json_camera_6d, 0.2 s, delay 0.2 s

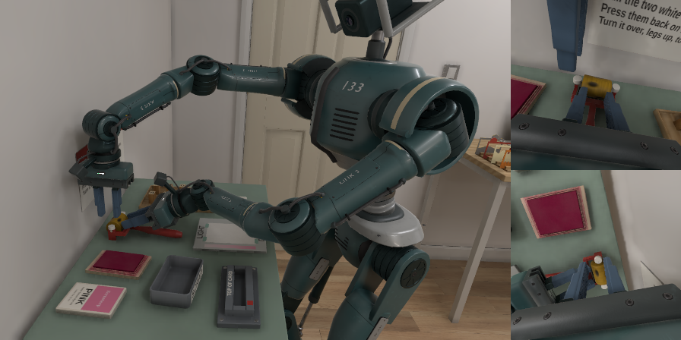R -345 97 868, -7 93 37, -100 -8 2, 26. L -316 127 927, -93 32 17, 5 -36 93, 29. Base. Camera 520, 7 -93 -37
{"right": {"position": [-0.345, 0.097, 0.868], "rotation": [-0.045, 0.367, -0.929, -0.996, -0.083, 0.015], "gripper": 0.026}, "left": {"position": [-0.316, 0.127, 0.927], "rotation": [-0.359, -0.876, -0.323, 0.048, -0.363, 0.930], "gripper": 0.029}, "base": [0.000, 0.000, 0.000]}

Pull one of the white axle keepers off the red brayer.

{"right": {"position": [-0.346, 0.098, 0.868], "rotation": [-0.045, 0.367, -0.929, -0.996, -0.082, 0.016], "gripper": 0.026}, "left": {"position": [-0.316, 0.140, 0.931], "rotation": [-0.367, -0.873, -0.321, 0.046, -0.362, 0.931], "gripper": 0.029}, "base": [0.000, 0.000, 0.000]}
